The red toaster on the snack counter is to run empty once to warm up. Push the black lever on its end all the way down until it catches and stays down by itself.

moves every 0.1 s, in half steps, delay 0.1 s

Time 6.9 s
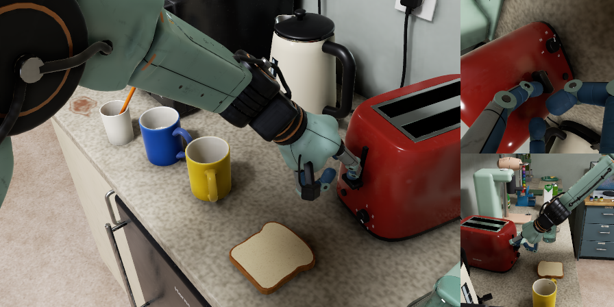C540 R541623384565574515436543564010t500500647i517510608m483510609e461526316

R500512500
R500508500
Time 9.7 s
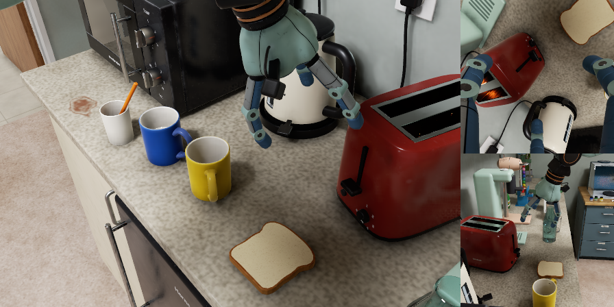C540 R521585376537593508425524561135t500422648i565538648m435537648e448514300

Ri506503499m494504499
Ri504502499m496502499
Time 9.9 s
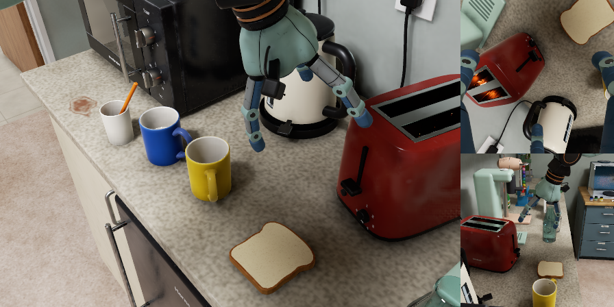C540 R521585376537593508425524561142t500419646i569540647m431540647e448514300

hold
hold
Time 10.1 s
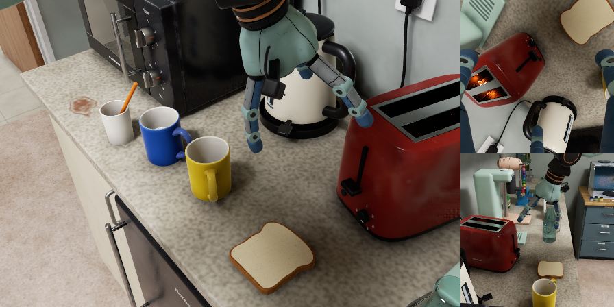C540 R521585376537593508425524561142t500418646i570541647m429541647e448514300

hold
hold
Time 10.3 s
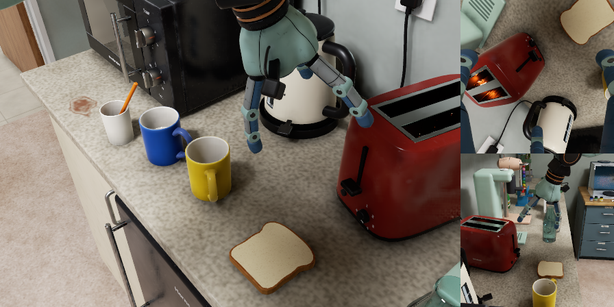C540 R521585376537593508425524561142t500418646i571541647m429541647e448514300

hold
hold
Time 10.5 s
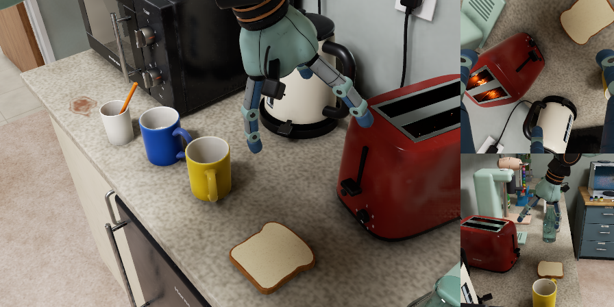C540 R521585376537593508425524561142t500418646i571541647m429541647e448514300

hold
hold
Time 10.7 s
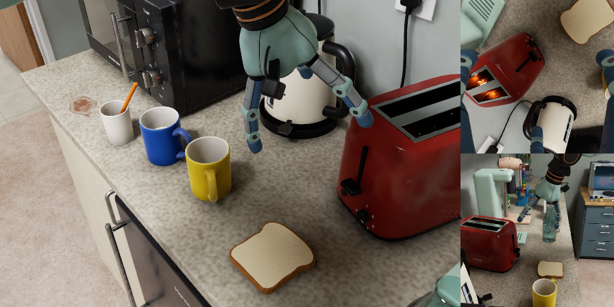C540 R521585376537593508425524561142t500418646i571541647m429541647e448514300

hold
hold
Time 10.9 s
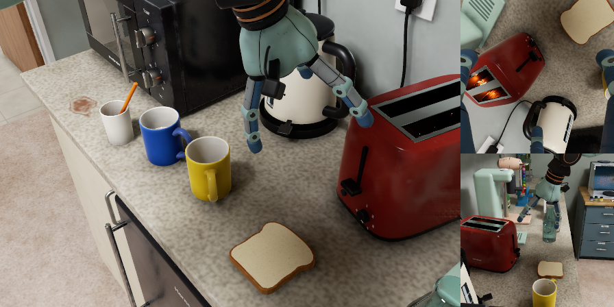C540 R521585376537593508425524561142t500418646i571541647m429541647e448514300

done
